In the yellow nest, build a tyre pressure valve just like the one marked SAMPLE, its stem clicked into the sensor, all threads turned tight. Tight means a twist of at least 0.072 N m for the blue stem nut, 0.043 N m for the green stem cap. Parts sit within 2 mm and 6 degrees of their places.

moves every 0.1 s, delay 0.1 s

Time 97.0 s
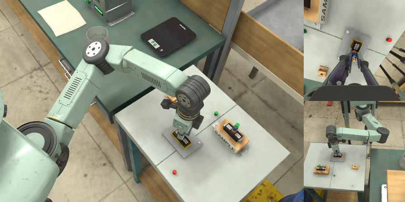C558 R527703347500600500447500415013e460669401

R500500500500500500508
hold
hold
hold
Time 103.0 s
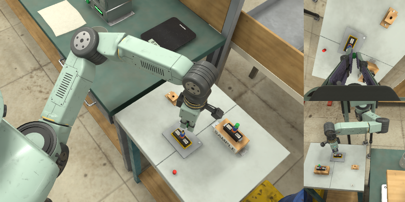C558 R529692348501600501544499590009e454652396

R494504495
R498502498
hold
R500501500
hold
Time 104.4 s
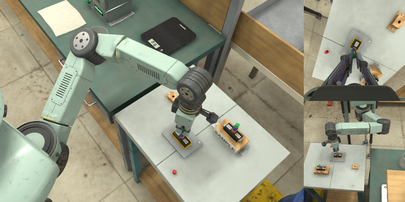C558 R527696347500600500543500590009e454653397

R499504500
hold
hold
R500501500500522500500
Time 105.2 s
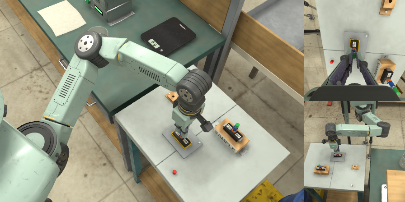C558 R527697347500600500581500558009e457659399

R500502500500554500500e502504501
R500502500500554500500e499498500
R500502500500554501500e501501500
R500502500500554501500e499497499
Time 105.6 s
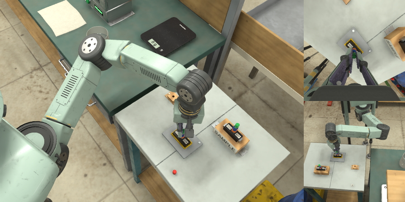C558 R527697347500600500598500483009e458662399

R500502500500555500500
R500502500500554500500e501502500
R500501500500554501500e501499499
R500501499500555501500e499496499
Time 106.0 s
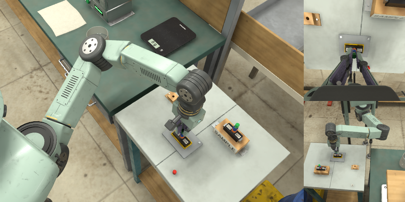C558 R527697347500600500557500418009e458662399

R500501500500554500500e500500500
R500501500500553500500
R500500500500550500500
R500500500500532500500
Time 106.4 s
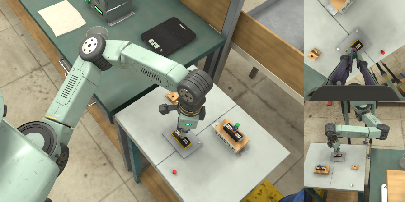C558 R527697347500600500481500402009e459663399

R500500499500512500500
hold
hold
hold
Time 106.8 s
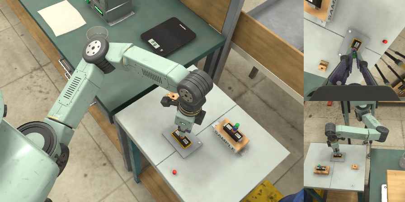C558 R527697346500600500454500411009e460666399

R500500500500500500510
hold
hold
hold
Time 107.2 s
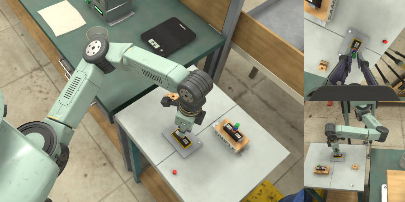C558 R527697346500600500454500411020e461666399

R500500500500496500500
R500500500500478500500
R500500500500458500500
R500500500500448500500e489479497
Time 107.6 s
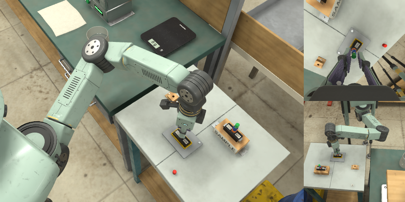C558 R527698346499600500475500403020e460665399

R500500500500446500500
R500500501500446500500
R501500501500445500500
R501500500500446499500e495491498
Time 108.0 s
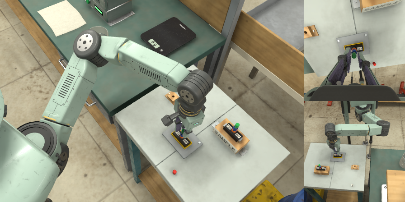C558 R527698346499600500551500414020e456656398

R500500500500445499500e498497500
R500500500500445500500e500503502
R500500501500445500500e499499500
R500500501500445500500e499500500
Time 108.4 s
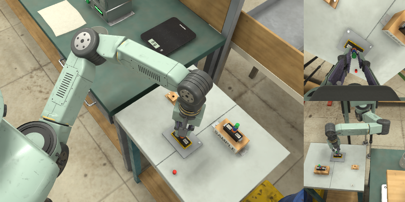C558 R527698346500600500597500477020e454654397

R500500501500446500500e498498500
R500500500500446500500e499499500
R500500500500446500500e500502501
R499500500500446499500e499501501
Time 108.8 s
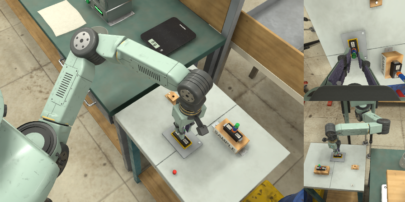C558 R527698347500600500585500553020e454653397

R499500500500445500500e499501501
R500499500500446500500e499498499
R500500500500445500500e501503501
R500500500500446500500e499498500
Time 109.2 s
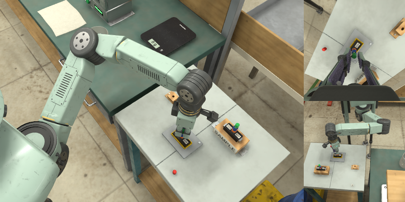C558 R527697347500600500520500598020e454653397

R499500500500446500500e500500500
R499500500500445500500e500500500
R500500500500445500500e501503501
R500500500500446500500e500498499
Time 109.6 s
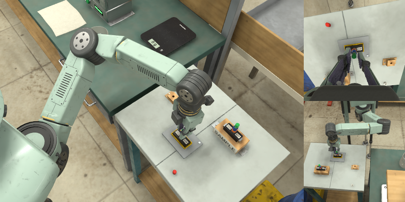C558 R527697347500600500444500583020e454653397

R500500499500445500500e500500500
R499500500500446500500e501502501
R500500500500445500500e501501500
R500500500500446500500
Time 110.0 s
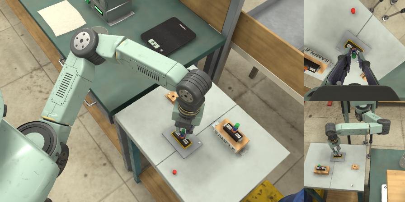C558 R527697347500600500402500519020e454654397

R500500499500448500500e499495498
R500499499500467500500e502503501
R500501500500488500500
hold
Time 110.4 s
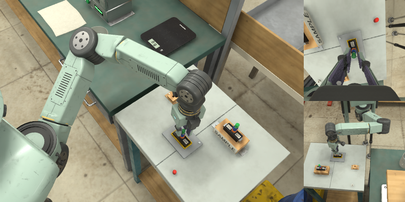C558 R527698347500600500408500461020e454652397

R500500500500500500487
hold
hold
hold
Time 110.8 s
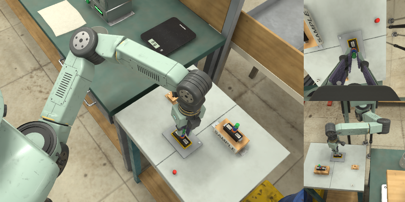C558 R527698347500600500408500460011e454653397

hold
hold
R500499500500504500500
R500499500500523500500
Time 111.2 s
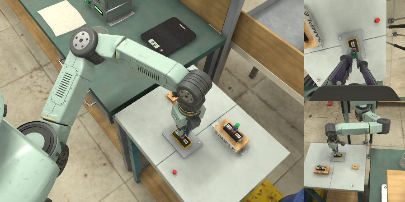C558 R527698347500600500408500461010e454653397

R500500500500543500500
R500501501500552500500e510523506
R500500501500554500500
R500500500500555500500e504509502
